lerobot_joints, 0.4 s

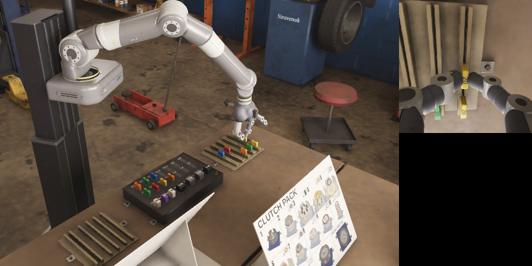R joints -3 64 22 79 -37 43 -41, 685 222 50, 5 10 -99, 45 89 11, 3, tips 0 -15 175, 30 120 161, 0 11 177, -30 121 160. Torso joints 908. Base. Camera 878 -1318 983, -21 83 -52, 97 26 2
{"j1.pos": -3.3, "j2.pos": 64.2, "j3.pos": 22.5, "j4.pos": 78.8, "j5.pos": -37.0, "j6.pos": 43.3, "j7.pos": -41.5, "grip.pos": 2, "thumb_x.pos": 0.0, "thumb_y.pos": -14.7, "thumb_z.pos": 175.2, "index_x.pos": 30.3, "index_y.pos": 120.1, "index_z.pos": 160.8, "middle_x.pos": 0.0, "middle_y.pos": 11.2, "middle_z.pos": 177.3, "ring_x.pos": -30.3, "ring_y.pos": 121.0, "ring_z.pos": 160.1, "t1.pos": 908.1, "forward.pos": 0.0, "left.pos": 0.0, "turn_left.pos": 0.0}

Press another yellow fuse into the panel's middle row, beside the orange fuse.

{"j1.pos": -1.0, "j2.pos": 57.2, "j3.pos": 24.0, "j4.pos": 83.5, "j5.pos": -36.1, "j6.pos": 46.2, "j7.pos": -43.3, "grip.pos": 0, "thumb_x.pos": 0.0, "thumb_y.pos": 10.6, "thumb_z.pos": 161.7, "index_x.pos": 30.3, "index_y.pos": 107.4, "index_z.pos": 169.3, "middle_x.pos": 0.0, "middle_y.pos": -27.3, "middle_z.pos": 153.8, "ring_x.pos": -30.3, "ring_y.pos": 108.7, "ring_z.pos": 169.8, "t1.pos": 908.2, "forward.pos": 0.0, "left.pos": 0.0, "turn_left.pos": 0.0}
